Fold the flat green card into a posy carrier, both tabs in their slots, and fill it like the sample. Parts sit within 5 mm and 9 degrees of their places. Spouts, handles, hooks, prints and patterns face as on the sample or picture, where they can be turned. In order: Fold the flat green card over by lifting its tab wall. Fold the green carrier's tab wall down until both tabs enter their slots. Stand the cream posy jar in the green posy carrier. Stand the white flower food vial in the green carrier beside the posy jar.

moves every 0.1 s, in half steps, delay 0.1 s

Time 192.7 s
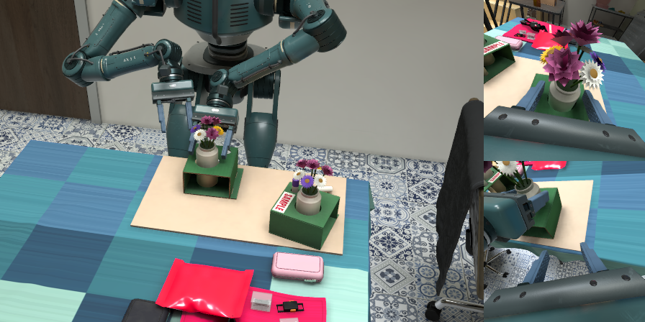C536 R464725587514571431402500480060e389712647 L486718555483542411402503520073e557652592

L527478543504490504500e510484504
L543480533508480506492
L562484521512468508500
L578492510516458512488
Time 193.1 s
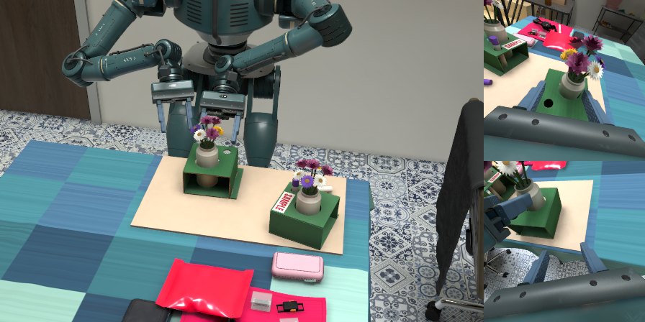C536 R464725587514571431402500480060e389712647 L495713562494547412400497505065e562650593

L586502498518450514500
L588512488520444512493e542510507
L582520480520442512500e532510507
L577524476520442512493e526516507
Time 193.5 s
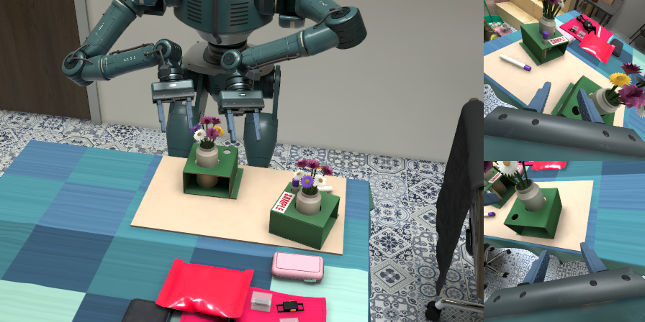C536 R464725587514571431402500480060e389712647 L512715561519558421405489470051e569652594

L569530471520444510500e520522504
L563530467516444510494e506522500
Re500500500 L557534467516442508500
L551534467516440508496
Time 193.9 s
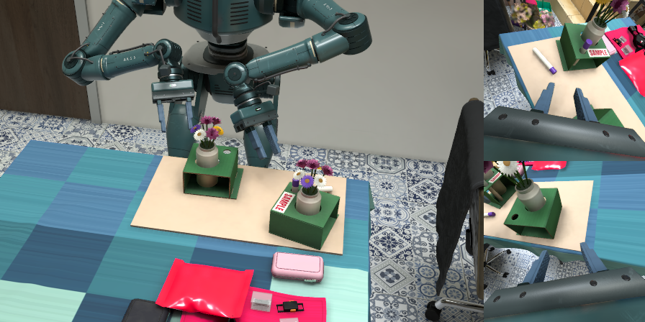C536 R464725587514571431402500480060e389711648 L529722553546572447432489427038e573657595

L545530469514442508500
L539524473512442508500
L534522479512440508500
L526516483510444506500
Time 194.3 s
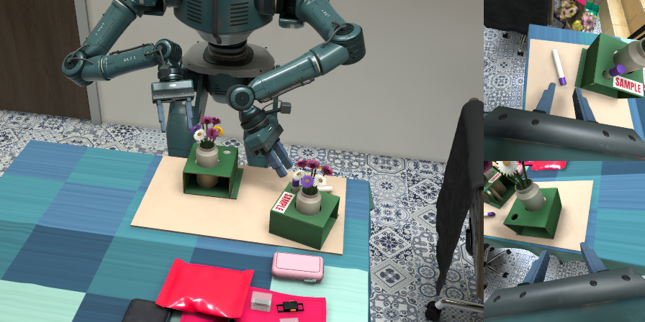C536 R464725587514571431402500480060e389712647 L538729548558579479472495404034e570664594

L520510486508450506500
L514506492506460506500
L508502496504474504500
L504500498502486502500
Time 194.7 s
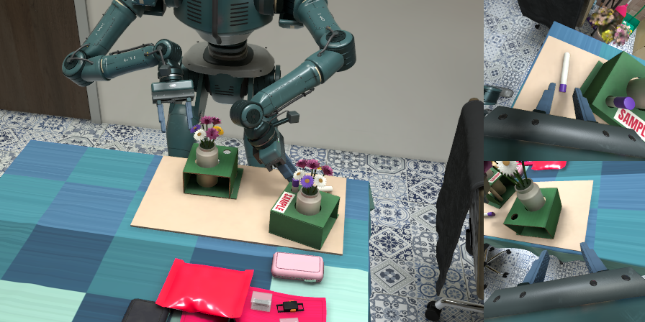C536 R464725587514571431402500480060e389712647 L541730546557582501501500400034e566666593

L502500500500494500500
hold
hold
L502506500
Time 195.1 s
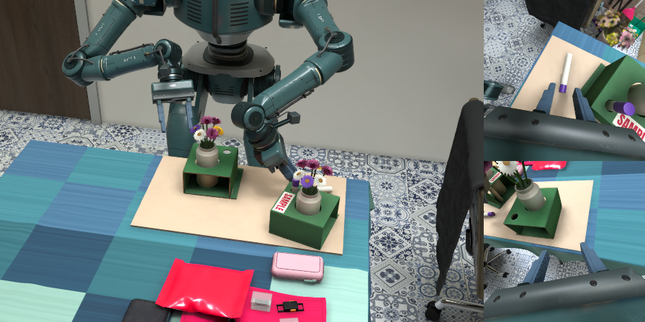C536 R464725587514571431402500480060e389712647 L541730546557582503505500400034e565667593

L506516500
L510528500
L510536500
L510534500
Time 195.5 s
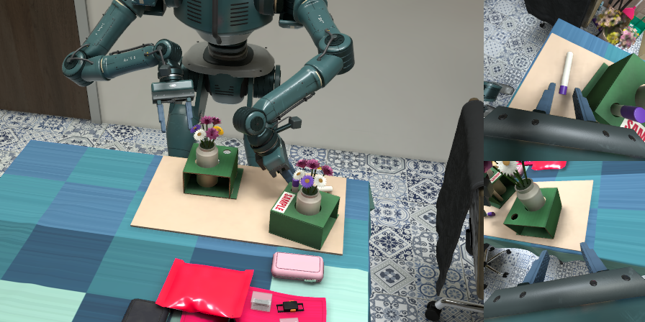C536 R464725587514571431402500480060e389712647 L543736546557582503505500400034e565670593

L508528500
L504516500
L502508500
hold
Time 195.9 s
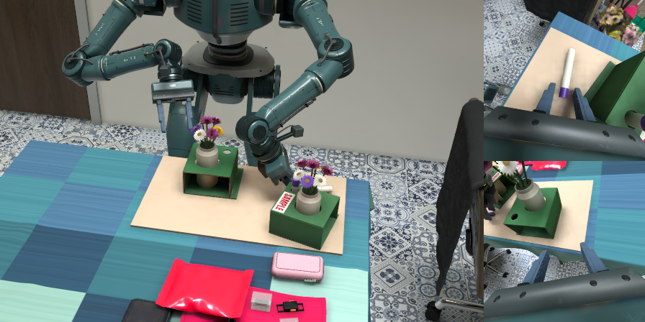C536 R464725587514571431402500480060e389712647 L544740546557582503505500400034e565672593

L500502500
L500500500500500502493
hold
L500500500500500500493
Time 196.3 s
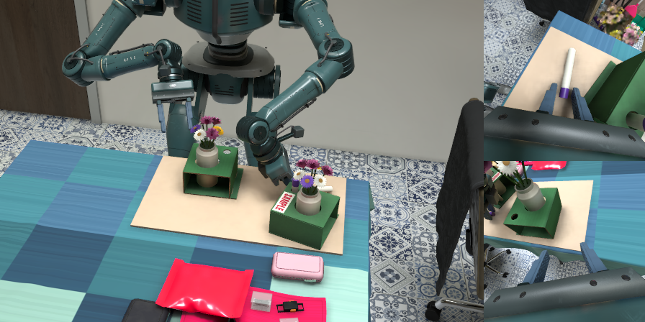C536 R464725587514571431402500480060e389712647 L544740546556582503505500400027e565672593

hold
L500500500500500500493
hold
L500500500500500500494
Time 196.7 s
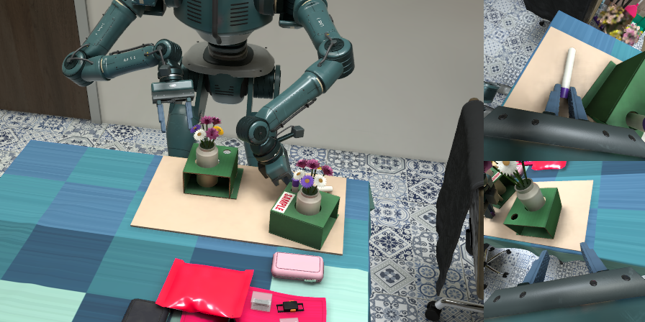C536 R464725587514571431402500480060e389712647 L544740546557582503505500400016e566672593

hold
L500500500500500500494
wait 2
L500496500
L500490500
L496480502500500504500
L490472506498500510500
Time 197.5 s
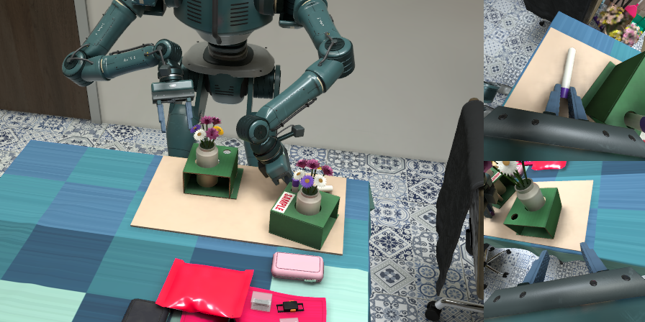C536 R464725587514571431402500480060e389712647 L544739546556583503505500400015e567671593

L480468510498498522500e536474509
L472464515495498534500
L458462521495496544500
L447460525493496554500
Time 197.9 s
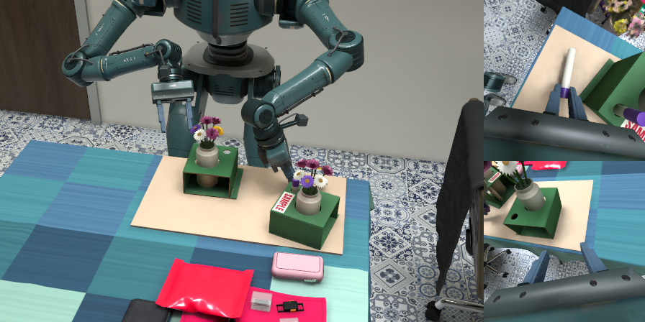C536 R464725587514571431402500480060e389712647 L539731549539592501506498400015e576666596

L439454527493496558500
L437450527493494558500
L435448527493494558500
L433444527493496558500
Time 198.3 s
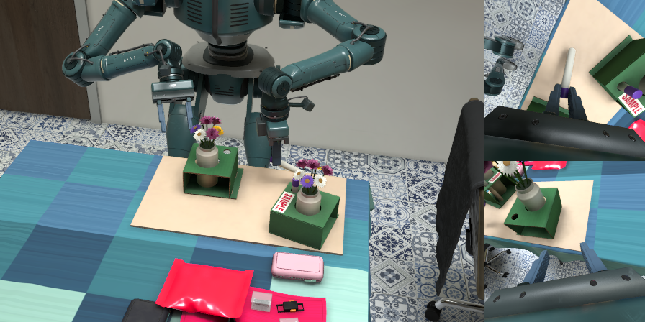C536 R464725587514571431402500480060e389712647 L526721554497600495511496401015e590666603

L433442525493498560500
L433444525493496558500
L436446523493496558500
L438450521493498558500
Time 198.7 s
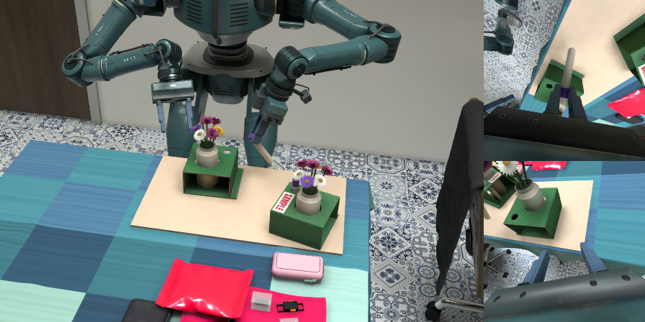C536 R464725587514571431402500480060e389712647 L511709560455588489516496401015e599669610

L446462517493498556500
L456472513495498550500
L470486509497498536500
L482498506498498524500
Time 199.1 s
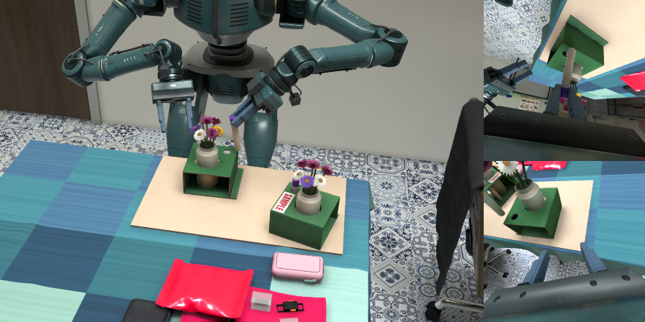C536 R464725587514571431402500480060e389712647 L500701564425564485519498402015e603675615

L492506504498498512500
L496508502500500504500
hold
hold
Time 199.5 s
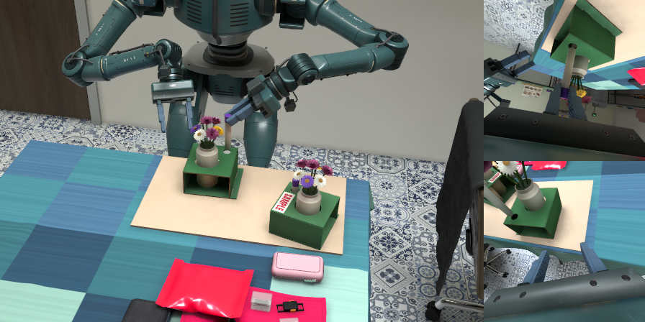C536 R464725587514571431402500480060e389712647 L498702564420557483519499402015e604677616

hold
L500502500
L500506500
L500508500
L498510500500500502500
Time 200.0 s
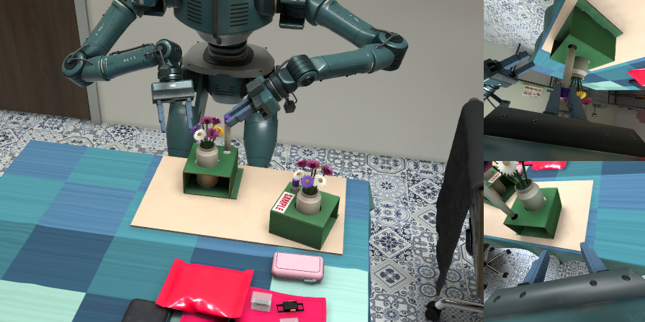C536 R464725587514571431402500480060e389712647 L498703564420558484519499402015e604678616

L498516500
L500522500
L502528500e500502502
L500532500
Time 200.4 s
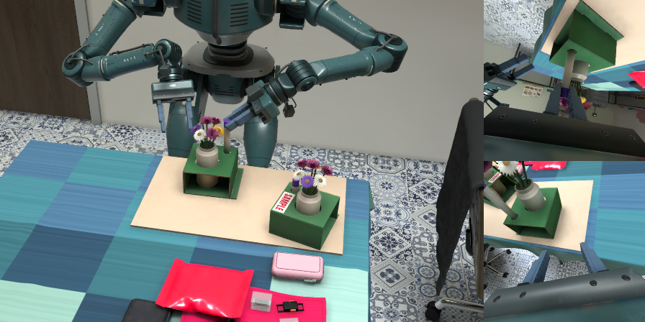C536 R464725587514571431402500480060e389712647 L498707564419557484519499402015e604679617

L500536500
L500540500
L500538500
L500534500
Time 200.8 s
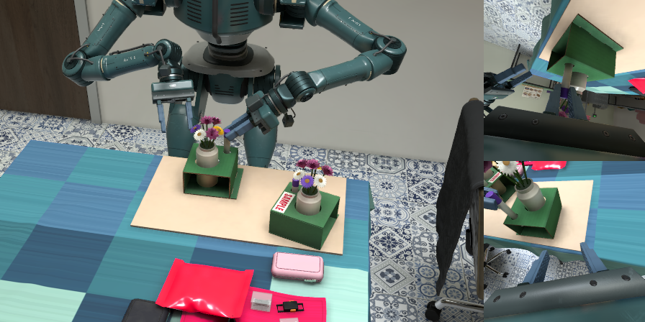C536 R464725587514571431402500480060e389712647 L498715564419557484519499402015e603682617

L500526500
L500518500
L500510500
L500504500
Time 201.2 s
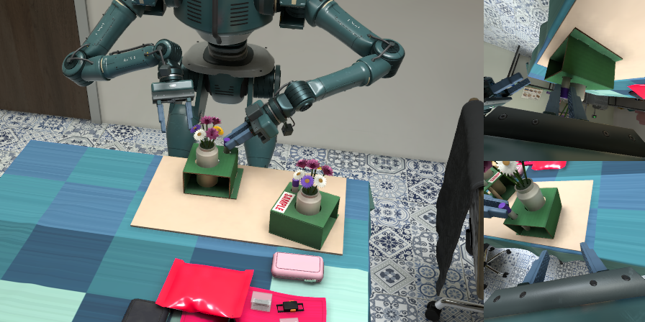C536 R464725587514571431402500480060e389712647 L498720564419557484519499402015e603683618

L500502500
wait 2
L500500500500500500506
hold
L500500500500500500511
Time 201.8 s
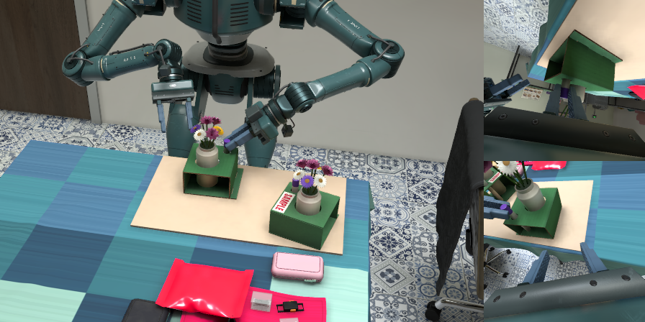C536 R464725587514571431402500480060e389712647 L498720564419557484519499402015e603683618

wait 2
L500500500
hold
L502500500
L506496502
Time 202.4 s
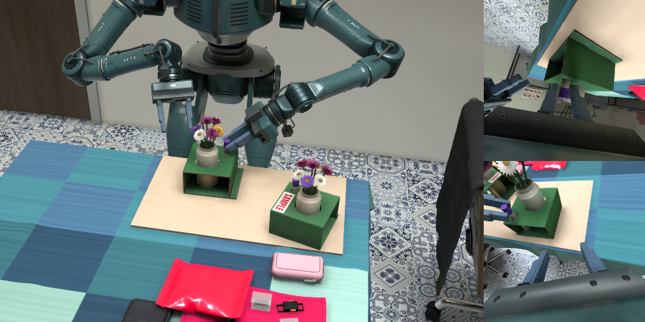C536 R464725587514571431402500480060e389712647 L498721564419557484519499402026e603683618

L512490502
L522484504500500500507
L532476507
L538468507500500500517
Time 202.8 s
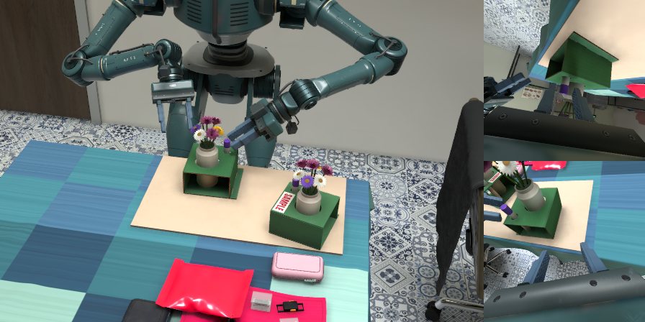C536 R464725587514571431402500480060e389712647 L502717565419557484519499402033e606681621

L538464507
L532468507500502500518
L522478504
L512486502500500500500
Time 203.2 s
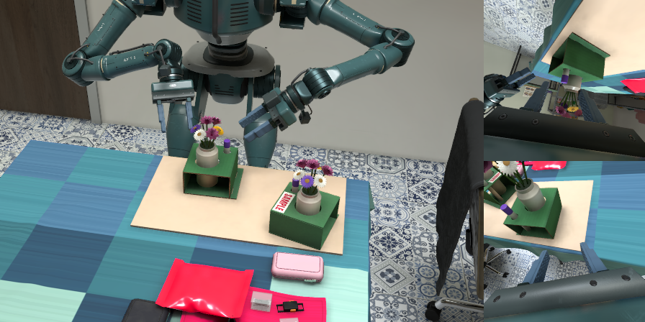C536 R464725587514571431402500480060e389712647 L509710567419557484518499402060e611678625

hold
L500498500
hold
hold
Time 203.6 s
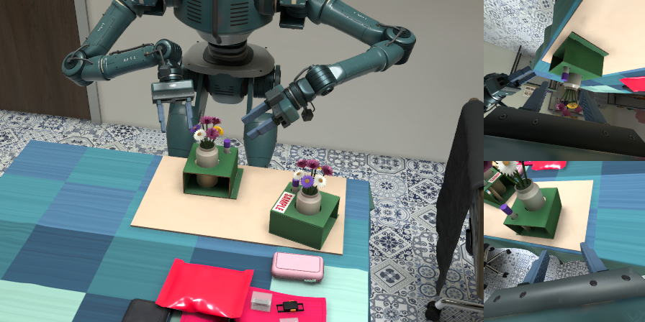C536 R464725587514571431402500480060e389712647 L510709567419557484519499402060e611677625

hold
hold
hold
hold
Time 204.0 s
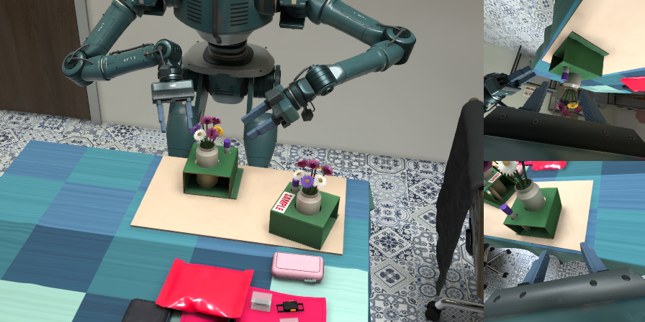C536 R464725587514571431402500480060e389712647 L510709567419557484519499402060e611677625

hold
hold
hold
hold
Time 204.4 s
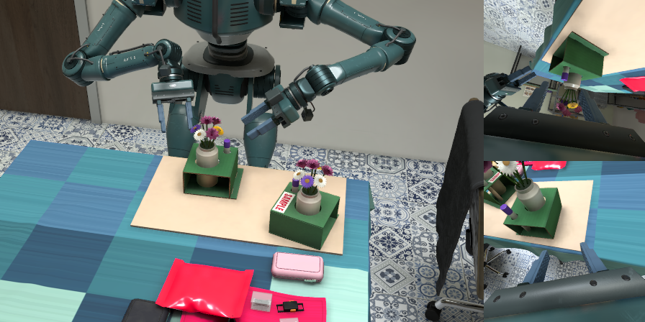C536 R464725587514571431402500480060e389712647 L510709567419557484519499402060e611677625

done
